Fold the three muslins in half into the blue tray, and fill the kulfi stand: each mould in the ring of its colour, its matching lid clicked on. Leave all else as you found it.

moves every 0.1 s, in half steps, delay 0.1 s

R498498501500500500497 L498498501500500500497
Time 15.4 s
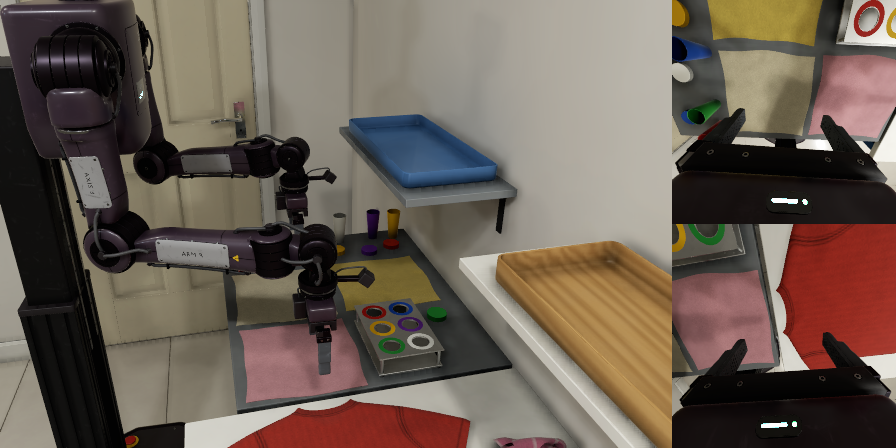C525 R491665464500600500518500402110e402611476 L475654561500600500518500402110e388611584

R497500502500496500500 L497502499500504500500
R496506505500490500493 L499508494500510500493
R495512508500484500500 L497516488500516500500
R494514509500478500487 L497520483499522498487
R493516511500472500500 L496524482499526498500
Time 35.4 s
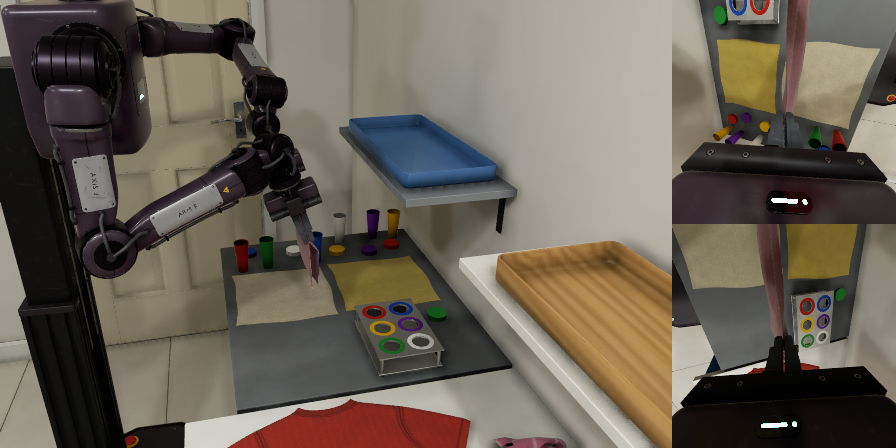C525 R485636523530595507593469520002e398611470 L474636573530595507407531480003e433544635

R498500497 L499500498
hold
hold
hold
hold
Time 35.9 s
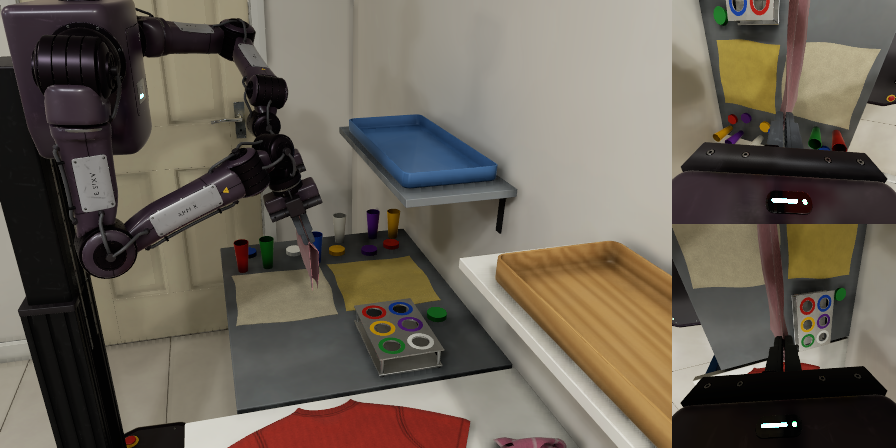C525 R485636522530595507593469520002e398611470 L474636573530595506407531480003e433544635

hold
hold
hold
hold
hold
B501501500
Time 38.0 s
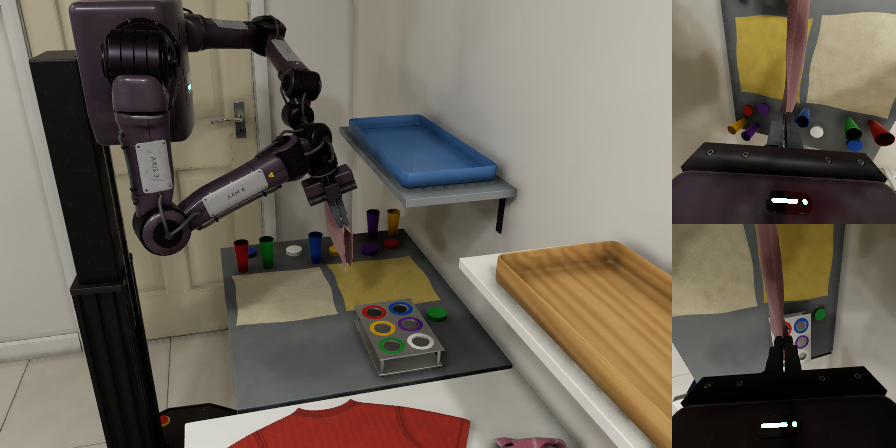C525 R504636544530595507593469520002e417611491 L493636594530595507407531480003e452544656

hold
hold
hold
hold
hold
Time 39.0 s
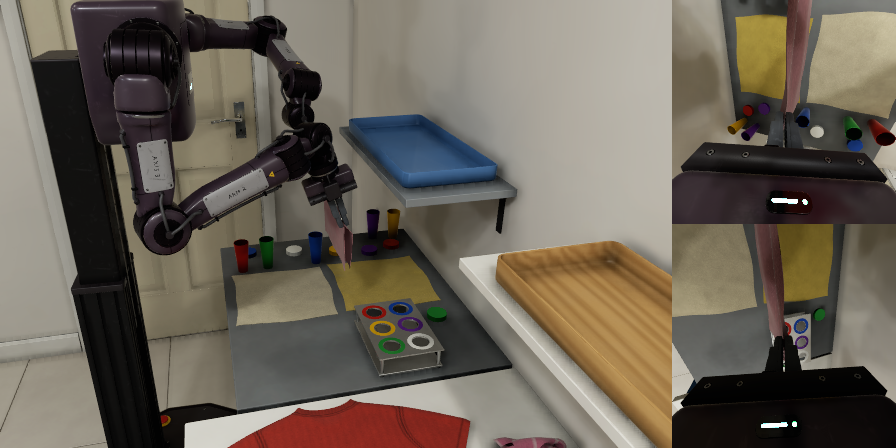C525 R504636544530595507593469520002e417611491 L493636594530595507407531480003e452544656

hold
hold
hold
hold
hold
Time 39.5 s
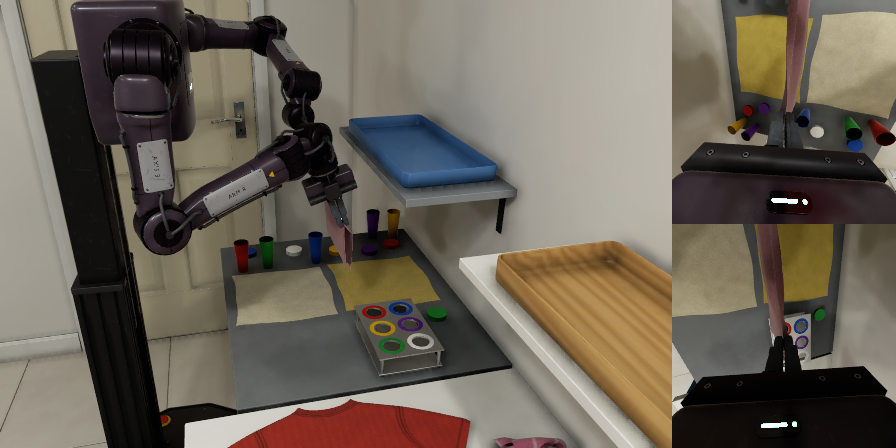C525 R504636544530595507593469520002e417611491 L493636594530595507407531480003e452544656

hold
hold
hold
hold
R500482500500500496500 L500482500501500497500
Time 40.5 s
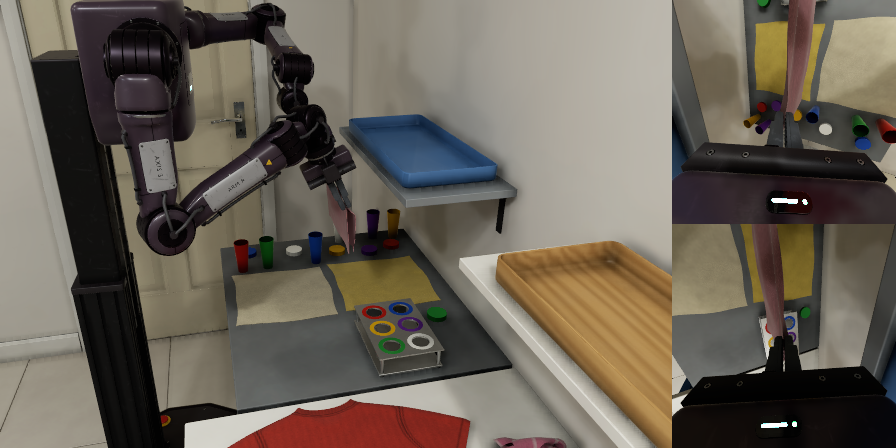C525 R506623544540591508589459520002e419611490 L495623595540591508411541481003e452536656

R510414501505502478500 L510412501506500480500e497404480
R510412501505502478500 L510412501505500478500e489404478
R510412501504500476500 L510412501504500476500e483414480
R510410501504500476500 L508410502506500475500e479420478
R508410502506500475500 L508410502506500475500e473418472
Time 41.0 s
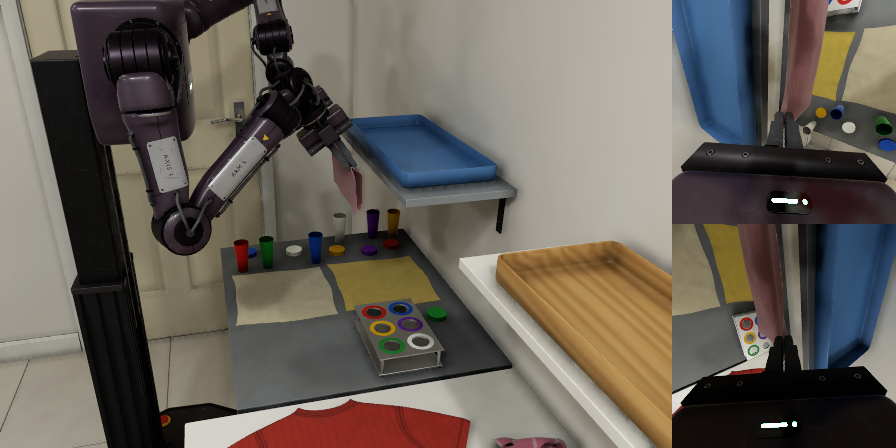C525 R509601544556582512580443517002e427610488 L498601595556582512420557483003e450510652

R510410501506500475500 L510410501506500475500e466418471
R512410500504500476500 L510410501505498478500e465434481
R515412502504500479500 L513412502505498481500e471466499
R525416506502498485500 L524416504505498485500
R536422509503498489500 L536422509503498489500
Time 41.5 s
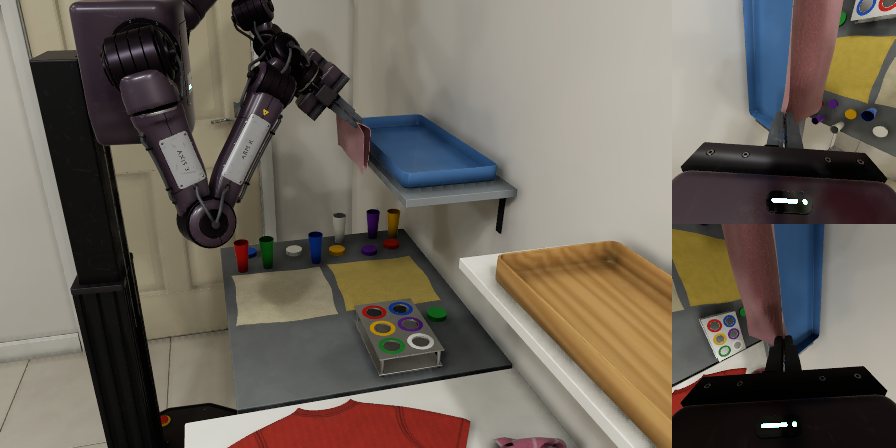C525 R513575545573566516565425514002e438608490 L502575595573567516435575486003e442492647

R549434512502498492500 L548432510501498490500
R561444512502498492500 L557446512
R570464511501500497500 L567466510
R576484510499500503500 L576484510499500503500e513512502
R579494510499500505500 L580494512499500505500e519512493
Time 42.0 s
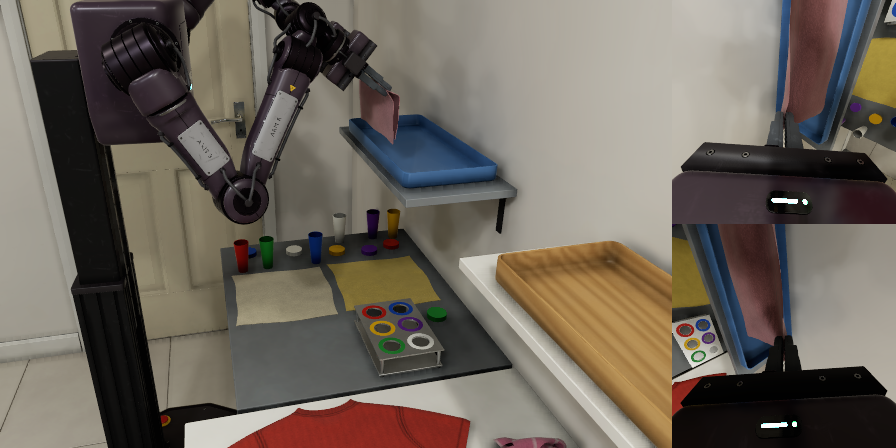C525 R529560549576563517561422514002e453602503 L518561599576563518439578486003e438491650

R579498510498500508500 L580496512498500508500
R577500511497500511500 L577500511497500511500
R576506512497500511500 L576506512497500511500
R575516511498502513500 L574516513497500511500
R570526511497500514500 L570524511497502514500e540522469
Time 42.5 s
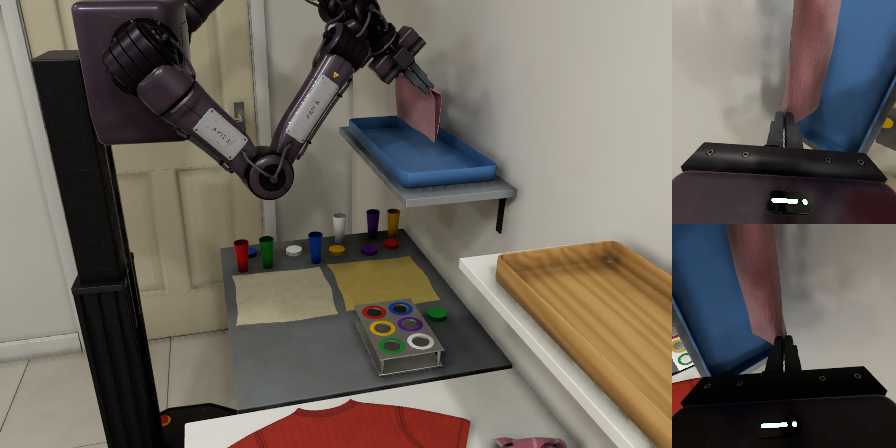C525 R552561552569571516569429516002e464592511 L541561603569571516431571484003e445495647

R559530508497500514500 L557528509497502514500e537520468
R545528505497500511500 L544526506497500511500
R530520503498500508500 L528520504498500508500
R515514502499500505500 L515512502499500505500
L503504501
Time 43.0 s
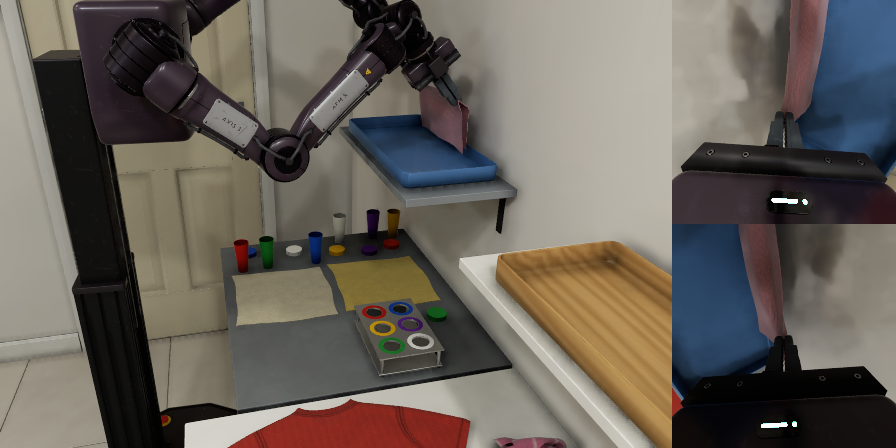C525 R566568555560578514576438518002e471584514 L555568605561578514424562483003e453500640

R497500499 L497500499
hold
hold
hold
hold
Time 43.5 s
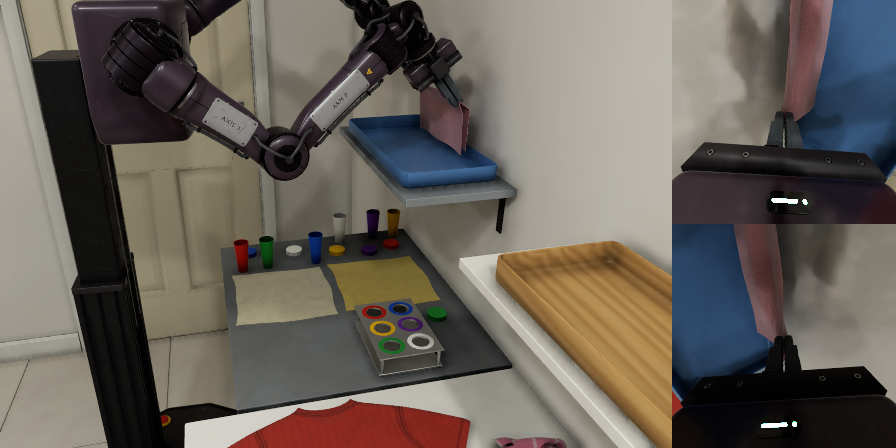C525 R566569555560579514577438518002e472583514 L555569605560579514423562483003e454501639

hold
hold
hold
hold
hold
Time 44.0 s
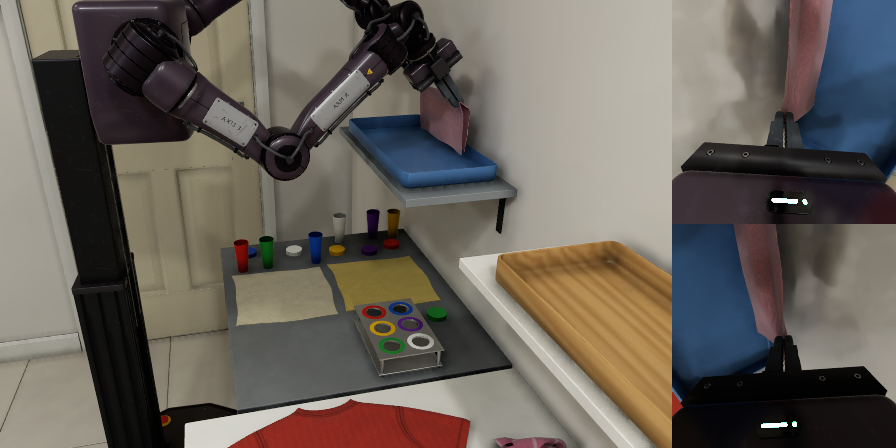C525 R566569555560579514577438518002e472583514 L555569605560579514423562483003e454501639

hold
hold
hold
hold
R496506498 L495506499
R495514499 L495514499
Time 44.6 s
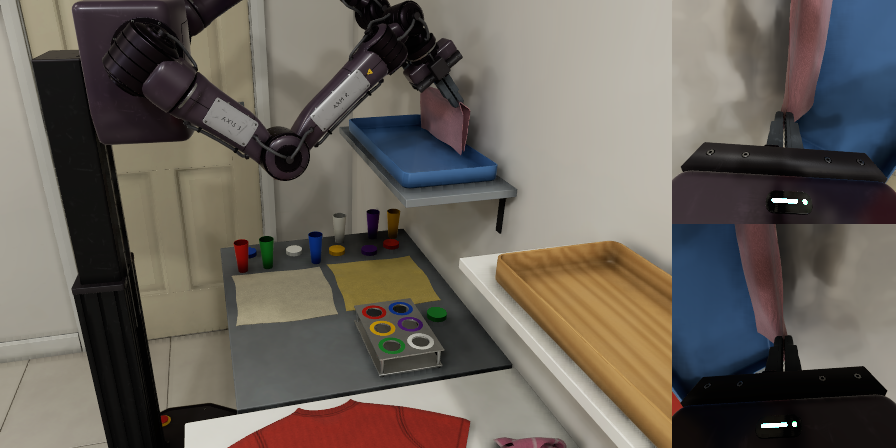C525 R566569555560579514577438518002e472583514 L555569605560579514423562483003e454501639

R492524498 L493524500
R489528497 L487528498
R481528495 L479528496
R470526493 L471526494
R465524493 L466524495
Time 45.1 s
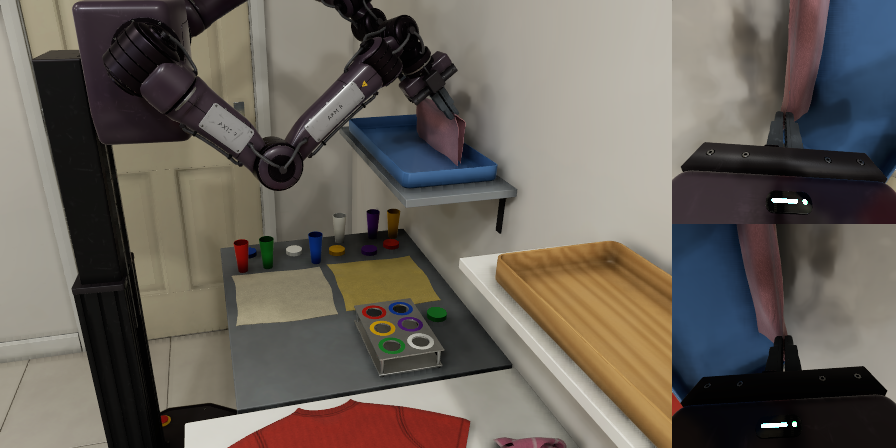C525 R564576554560579514577438518002e468588512 L552576605560578514423562483003e454503641

R467524492 L465524493499500503500
R468526494499500503500 L466524495e501504502
R470526493 L468526494499500503500
R470526493499500503500 L470526493499500503500
R470526493499500503500 L468526494
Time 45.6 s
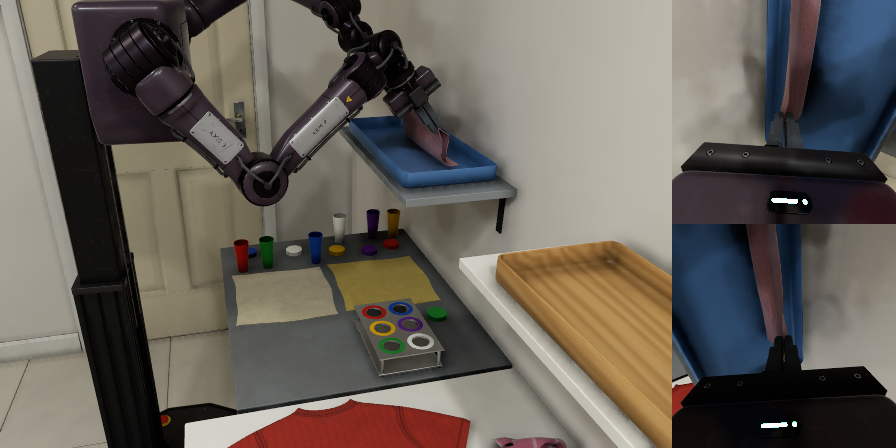C525 R555584553559579514577439518002e462595510 L544583603559580513422561482003e453504644

R468526494499500503500 L468526494499500503500
R468526494 L468526494
R468526494499500503500 L469526495
R471528494 L469528495501500502500
R471528494499500503500 L469528495500500504500
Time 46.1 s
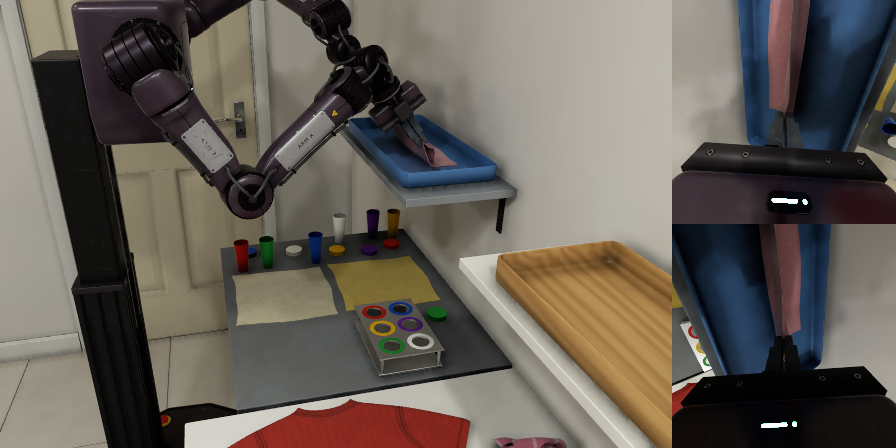C525 R547591551557581513579441518002e454600507 L536591602558580513422559482003e452507647

R473528493 L471528494
R475524494499500503500 L475524494e505506497
R478518495 L478520495
R484512496 L485512498
R489508497 L490508499499500503500
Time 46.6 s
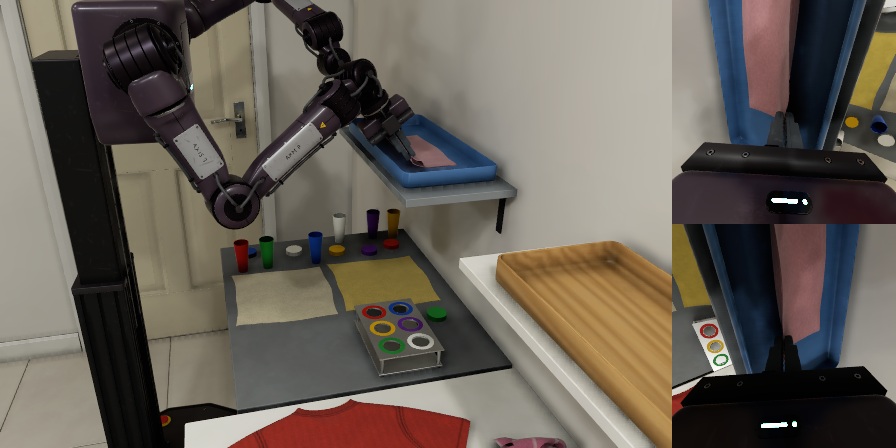C525 R541598550556582513580442518002e448604504 L530598600557581513421558482003e453508647

R495504499 L495502499
hold
hold
hold
R497498499500500500514 L497498499500498500513
hold
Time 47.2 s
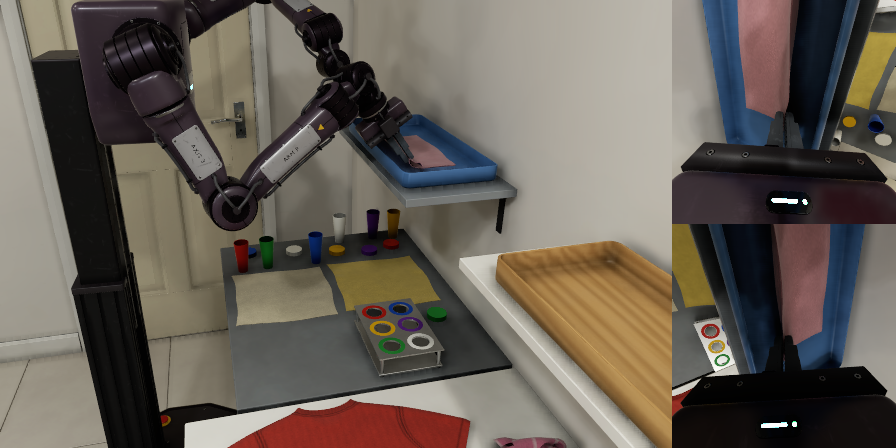C525 R540599550556582513580443519002e447605503 L529599600556582513420557482003e453509647

hold
hold
hold
hold
R496498498500500500506 L496498498499502498506
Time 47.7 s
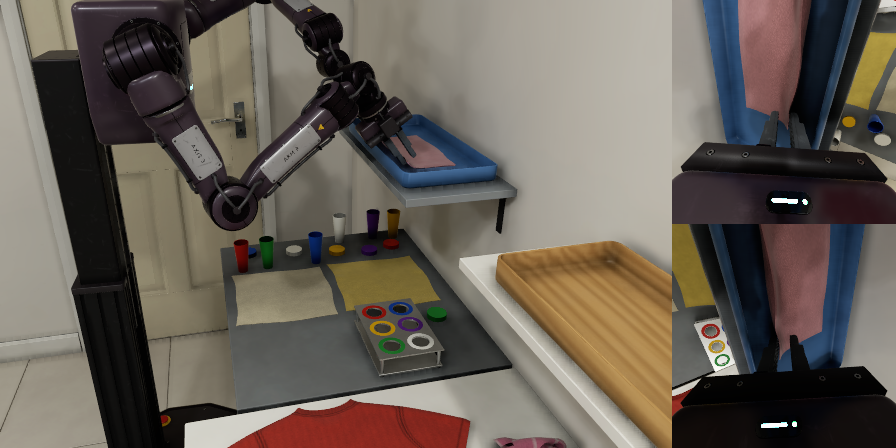C525 R540599550556582513580443519016e447605503 L529599601555582513420557481016e453509647

R493494497 L495494499
R492490498500500500504 L490490499502500499504
R487486498 L486486497
R485482498500500500504 L485482495500500500505
R481476495 L482474494
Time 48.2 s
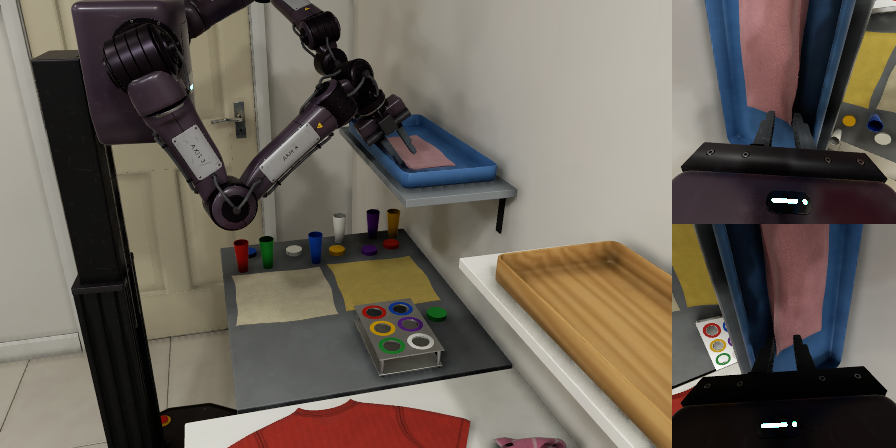C525 R539597550556582513580443519026e447605503 L527597600556582513420558482026e452508648

R478470495500500500506 L478468495500500500505
R474464495 L472464496
R468458494500500500504 L466458495500500500505
R461456493 L460456492e482474502
R455458492 L457460491
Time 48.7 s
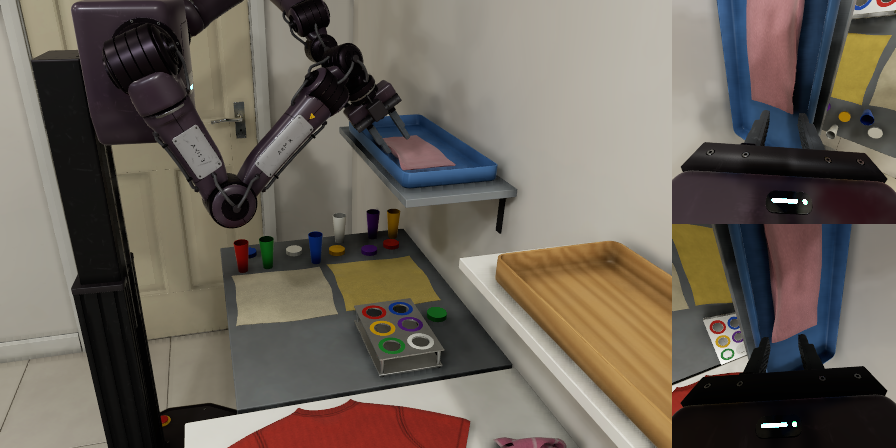C525 R533589549556582513580443519040e446604507 L521588599556582513420558482041e448504650

R456468489 L457468491
R462480491 L460480492
R478490495 L475490494
R492498498
hold
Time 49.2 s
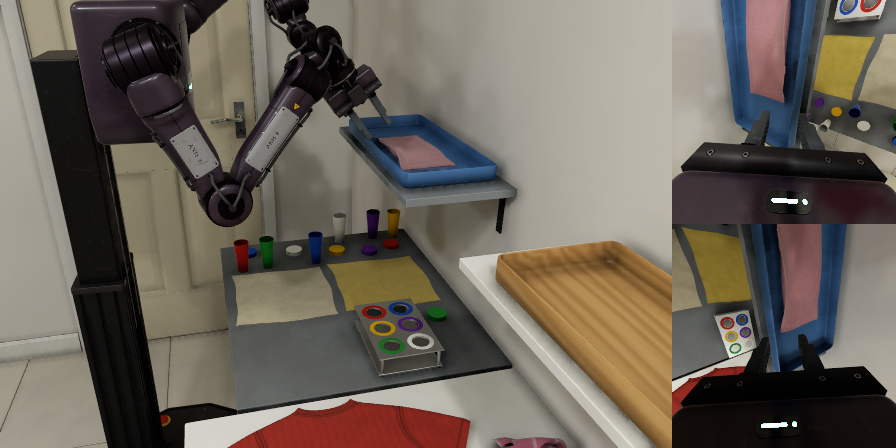C525 R523581547556582513580443519040e444605509 L511581597556582513420558482041e444499651

hold
R479502496499502503500 L479504496499500503500
R459506495499502505500 L459508495500500507500
R446514493498502508500e481510488 L449512494498502508500
R446518493498502508500e492508460 L446518493497502511500
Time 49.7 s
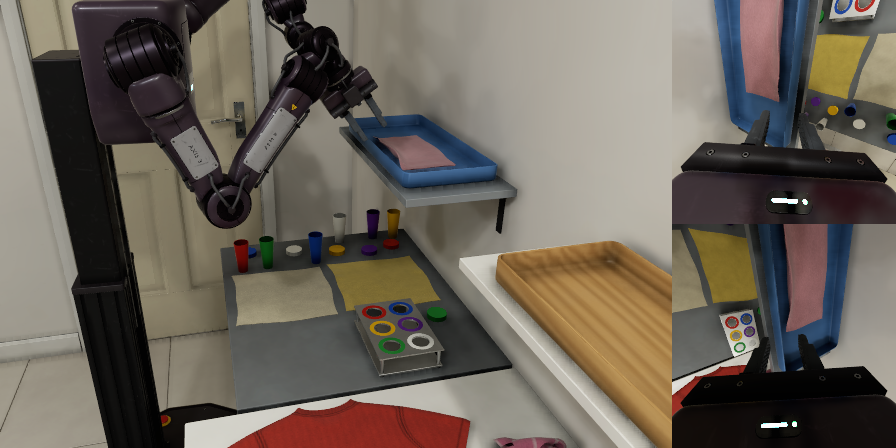C525 R520582547554583512581445518040e442606508 L508583597554583513419555482041e444499652

R463514497500500507500e519500427 L453520496497502511500
R484510496e524494443 L474514495
Re512496481 L493504497
R500500500500500500500
hold
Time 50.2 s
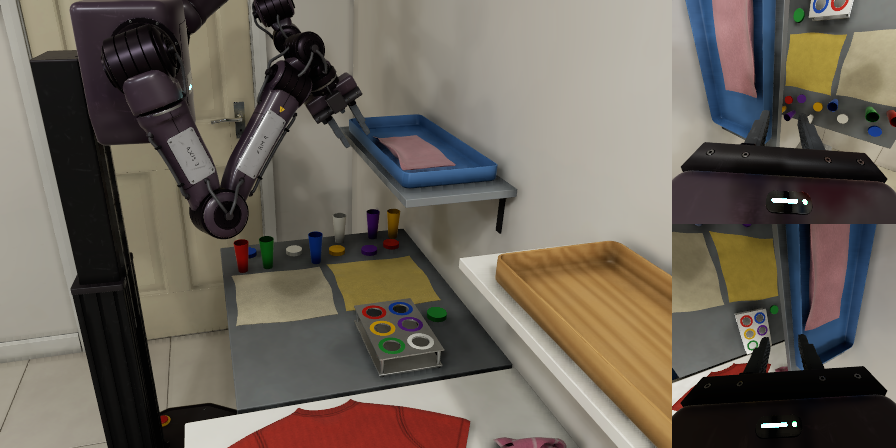C525 R512586546550586511584449518040e443607496 L499586596549587510415550482041e442500653

R496496500
L495498499
hold
hold
hold
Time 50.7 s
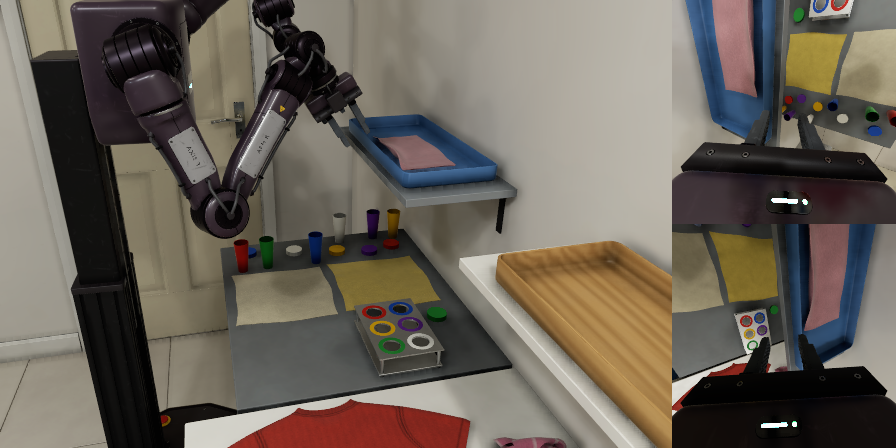C525 R512586546550586511584449518040e443606496 L499586596549587510415550482041e442500654

hold
hold
R495500499 L497502499
R490514499 L493514500
R486534499498500501500 L488532500e511508495
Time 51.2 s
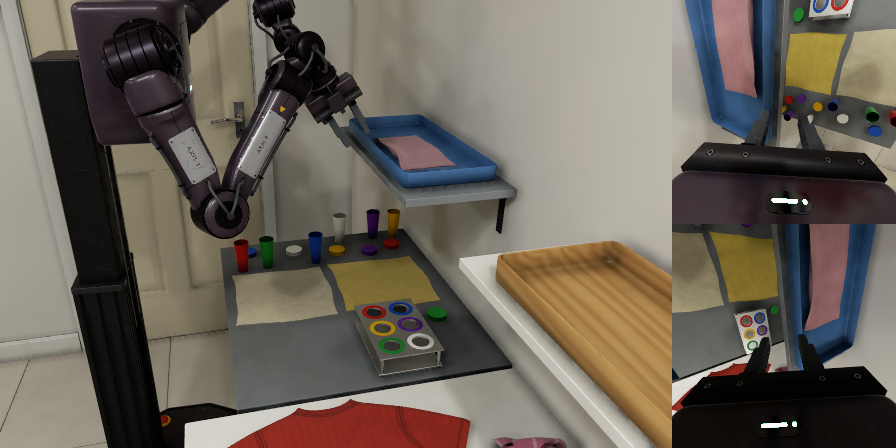C525 R511586546550586511584449518040e443607496 L499587596549587510415550482041e442500654

R478554499498500504500 L483552499499500503500
R471570499499500505500 L478568499500498504500
R467582499500500507500 L472578501499498505500
R462586500498502508500 L467582499497500507500
R460586499497502511500 L463586501498500508500e522542498
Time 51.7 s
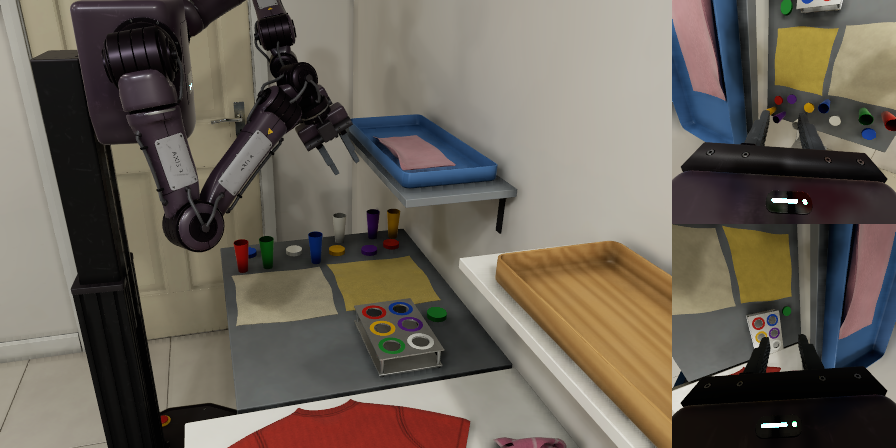C525 R505604546546588510587453518040e432609487 L494604597545589510413546481041e448507653

R458586500498500513500 L461586501497500511500e522542494
R455586499498500515500 L457584498498500515500e518546503
R452586499495500519500 L452584499495500519500e515550502
R452586499496500521500 L451586500496500521500e514548501
R452584501496500521500 L452584499496500521500e508564509
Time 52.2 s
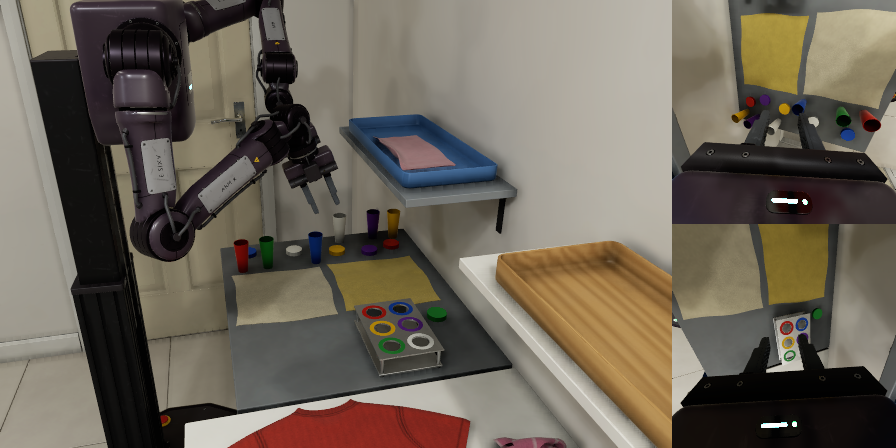C525 R493628546532594506592467519040e420610480 L483628597532594507408533480041e453519652

R453584500495500519500 L452584499495500519500e500578516
R454584498497498518500 L452584499494500518500e500570512
R454584498497498518500 L454584498494500518500e491576512
R454582498496500516500 L453582496496500516500e493572507
R454584498496500516500 L454584498496500516500e489572502
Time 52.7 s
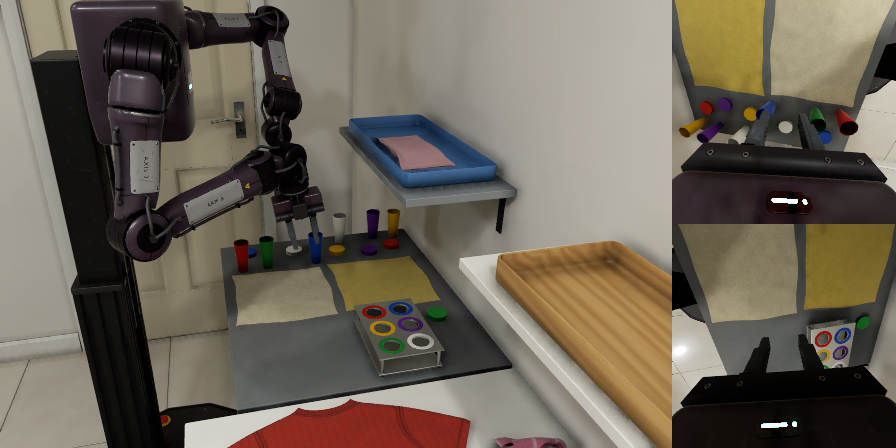C525 R481652546514599503597485521040e410610481 L470652596515599503403515479041e454538655

R456586497496500516500 L457584496496500516500e486576497
R462586495497500514500 L463586497497500514500e490566492
R469588495499500510500 L468588498497502511500e488566488
R477588497500500507500 L477588497e484568486
R482588497 L483588499499500503500
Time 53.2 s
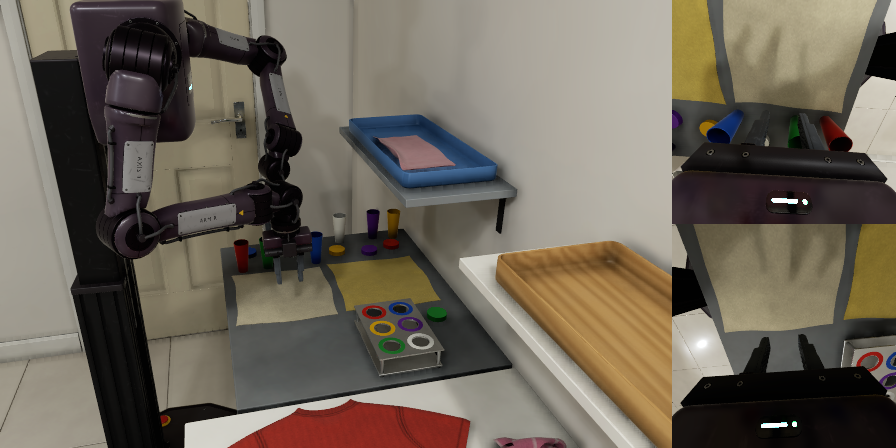C525 R471676545502600500598498521040e404610484 L460676596501600501402502479041e451558654

R487578498499502503500 L490576499499500503500
R492562498 L493562497e491542482
R497542499 L496542498e485536491
R497526499 L497526499e486524497
R497512499 L498512501e493512497
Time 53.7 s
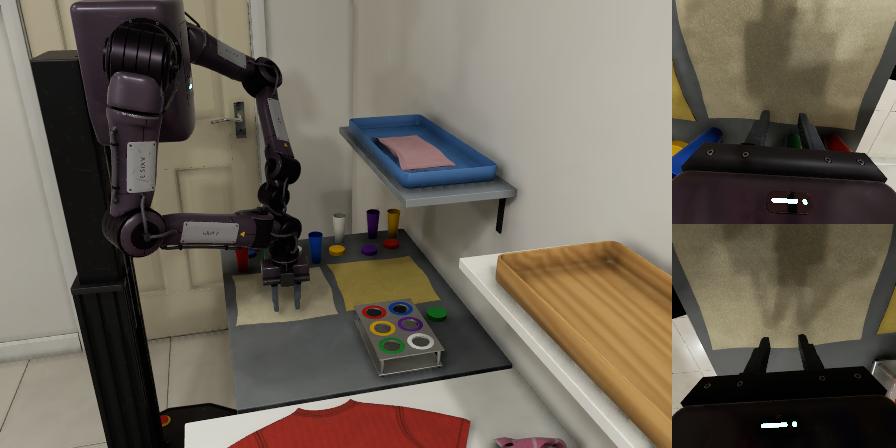C525 R469694545499600500598501520040e405610487 L458694595500600500402500479041e448571649

hold
hold
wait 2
R500498500
R500500500
hold
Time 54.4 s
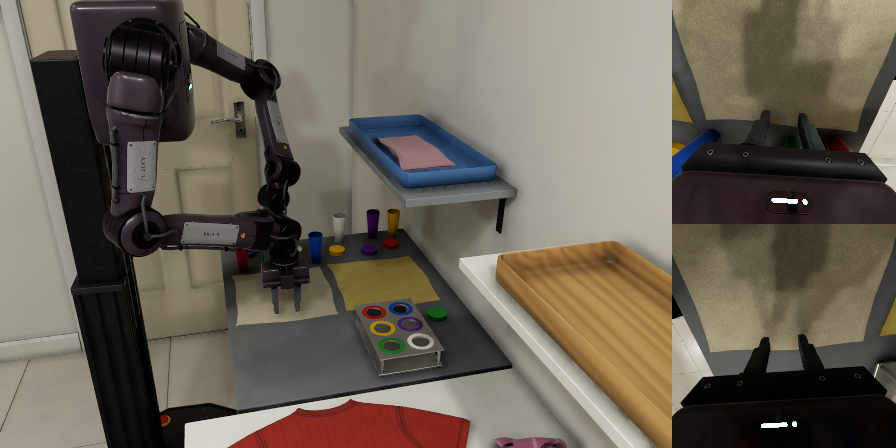C525 R469695545500600500598500520040e405610488 L458695596500600500402500479041e447573649

hold
hold
R499502498 L499502498
R499506498 L499506498
R499508498 L499508498
R497510499 L500510500
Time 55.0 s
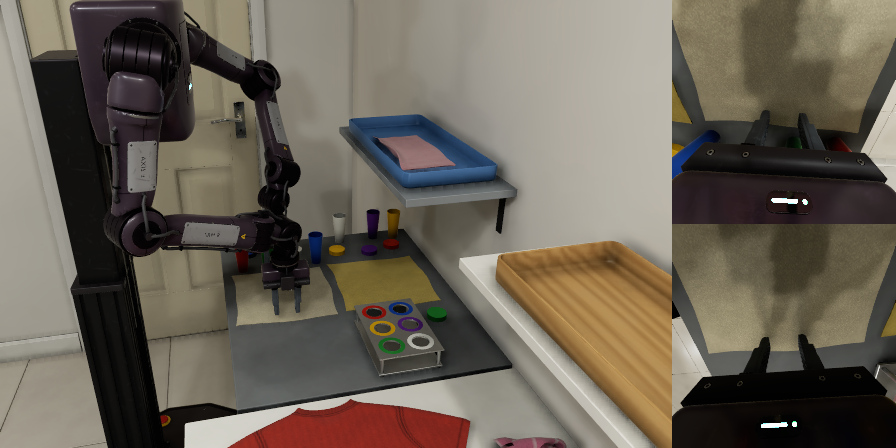C525 R469696545500600500598500520040e406610488 L458696596500600500402500479041e447573648

R498510501 L499510498
R498508501 L499510498
R499508498 L499508498
R499506498 L497504499
L497502499
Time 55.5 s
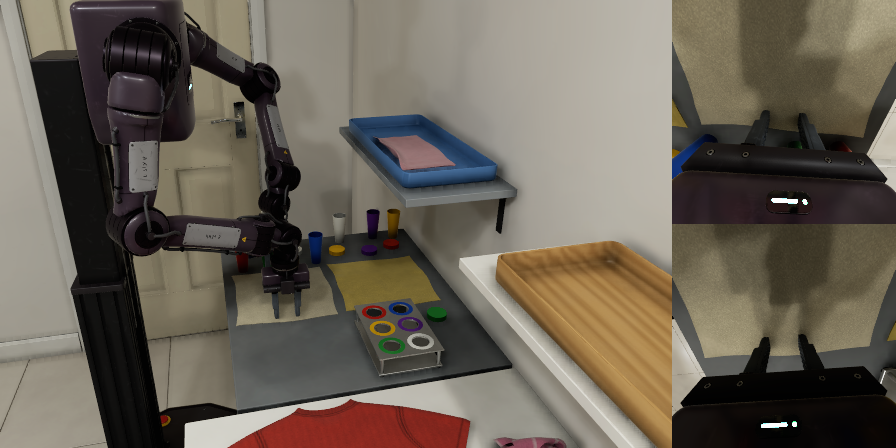C525 R469699545500600500598500520040e406611489 L459699596500600501402500479041e446575647

hold
hold
R499502498500500500490 L497502499500500500490
hold
hold
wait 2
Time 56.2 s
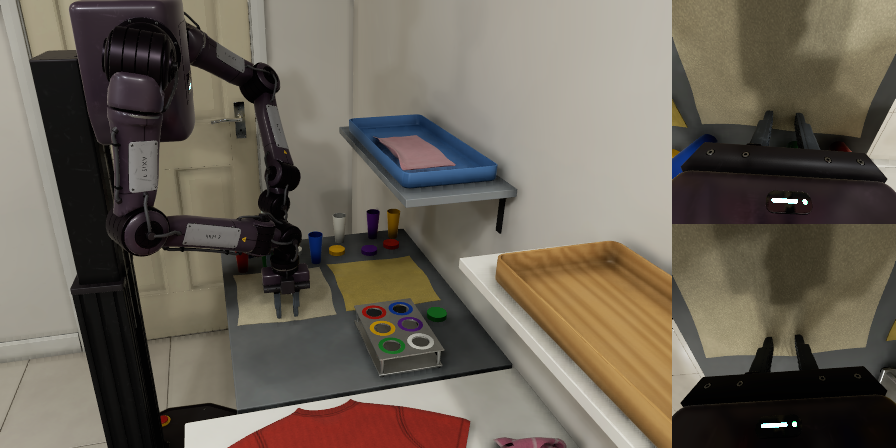C525 R469699545500600500598500520031e407611489 L459699596500600500402500479031e446575647

hold
R499502498500500500492 L499502498500500500492
hold
hold
hold
R498502497500500500492 L497502499500500500490
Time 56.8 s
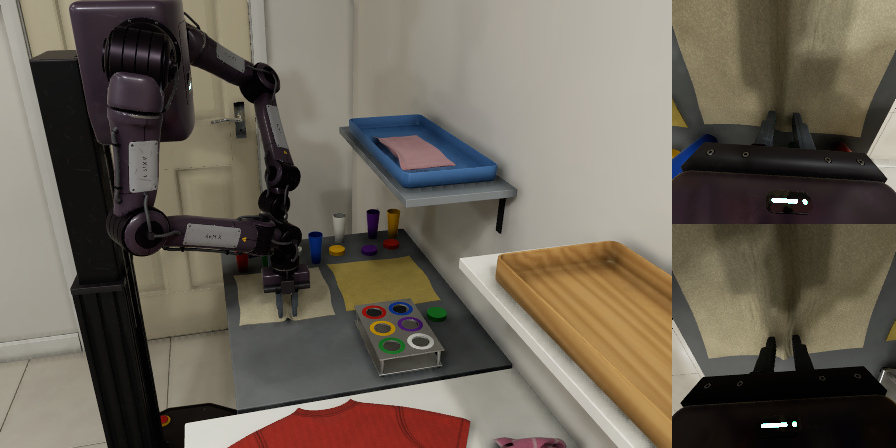C525 R469699545500600500598500520023e407611489 L459699596500600501402500479024e446575647

hold
hold
hold
R496502498500500500493 L496502500500502500495
hold
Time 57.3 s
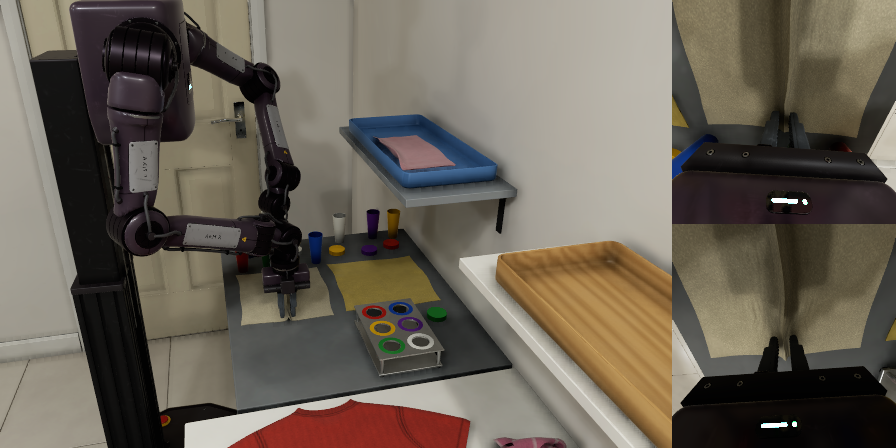C525 R469699545500600500598500520009e407611489 L459698596501600500402501479009e446575647

L496502500501500502497
hold
R496502498500500500495
hold
hold
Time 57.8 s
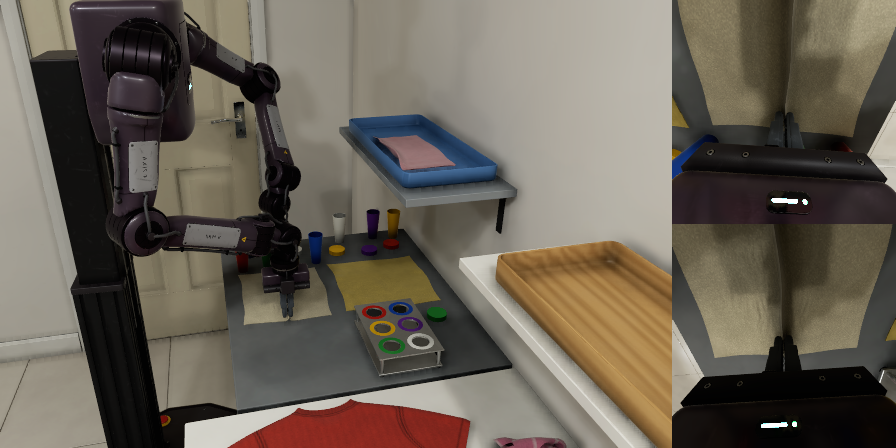C525 R469699545500600500598500520002e406611488 L459699596500600501402500479003e446575647

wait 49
R499486494 L495486496
R499466491 L496466493
R500446488 L501446490
R499432487 L500432488
R501420486 L500420488e511458519
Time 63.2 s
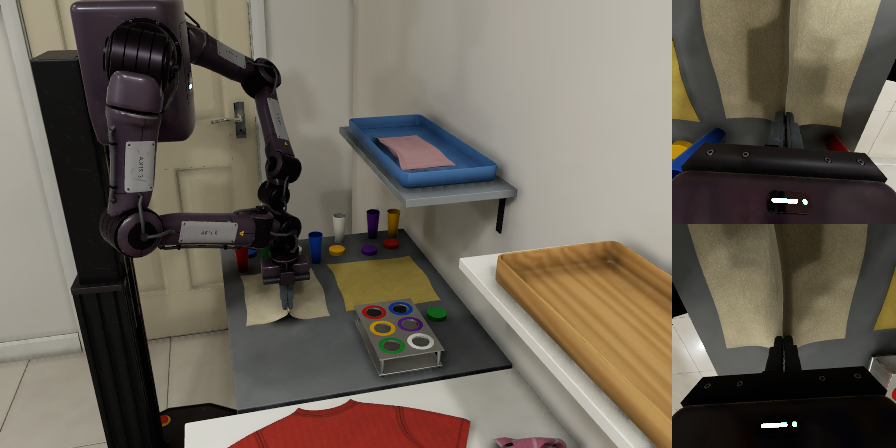C525 R469690544500600500598500520002e404610486 L459690594500600501402500479003e447572649

R501414486 L502414487
R502414487 L502414487
R503414489 L503414489
R511414491499500498500 L509414492501500497500
R518416496501500495500 L517416494501500495500e511456507
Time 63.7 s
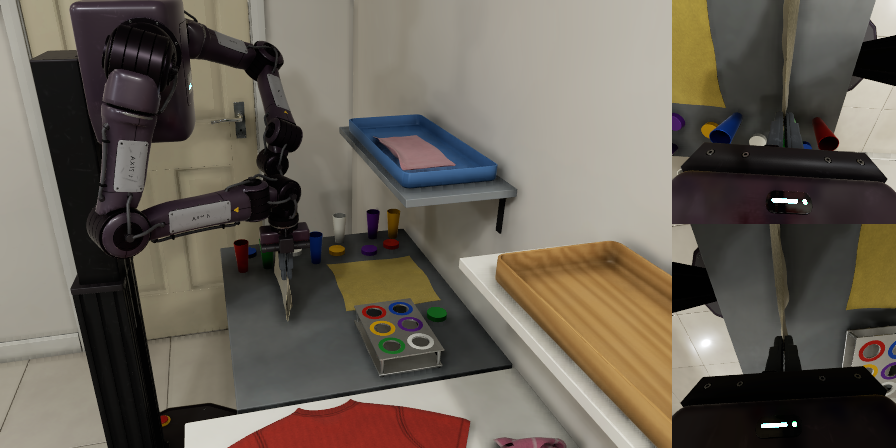C525 R470666540501600500598499520002e400609483 L460667591501600500402501480003e449561654

R532422499503500486500 L531420500504500488500e514454503
R546426502505500481500 L543424502505500481500e509458504
R554426504504500479500 L551428504505500478500e508460505
R553426505504500476500 L553428505505498478500e508460505
R551426506504498476500 L550426505505498478500e510456501
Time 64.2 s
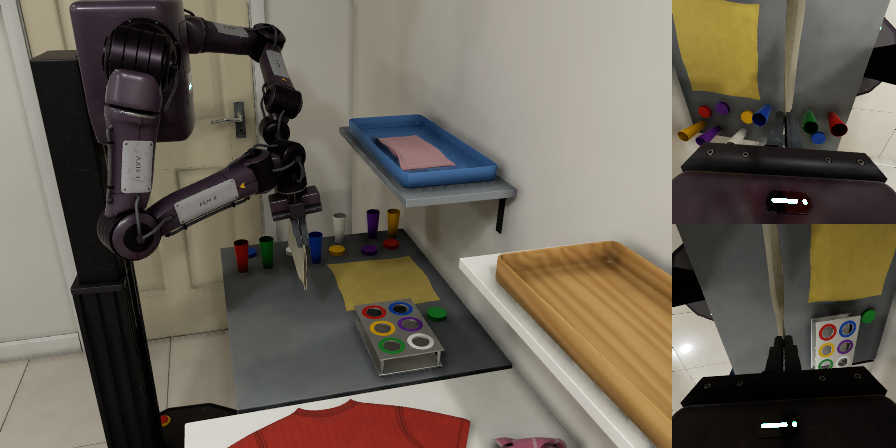C525 R482645541516599503597484520002e405609482 L471645592516599504404517480003e451550656

R548424506505498478500 L547424504505500478500e514438492
R550422505505500478500 L548424506505500478500e515432493
R550424505504500479500 L550424505504500479500e508426490
R549424507504500479500 L549424507505500478500e502428492
R547422509504500476500 L547422509505500478500e498426489
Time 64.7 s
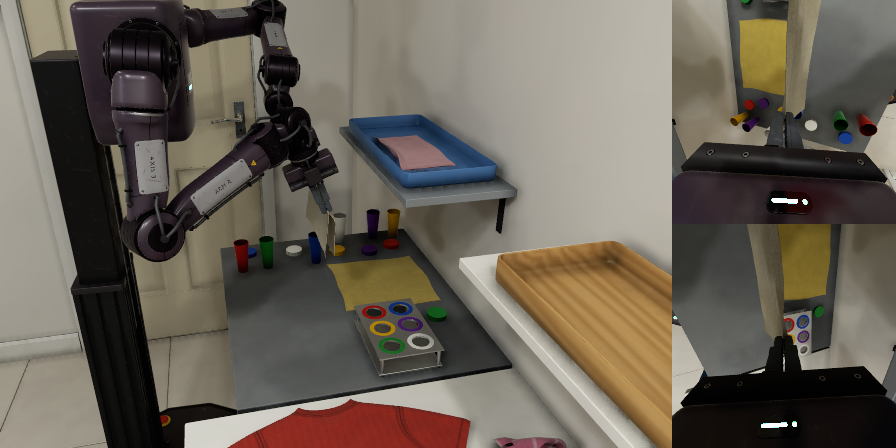C525 R496624543535593507591464520002e416610481 L485624593536593508409537480003e453533655

R544420506506500475500 L544420506505500478500e495430489
R538416505506500475500 L538416505507500477500e492424484
R528412504506502475500 L528412504506500475500e486416478
R523410503506502475500 L521410504506500475500e480420479
R517408501505500474500 L517408501505500474500e475422478
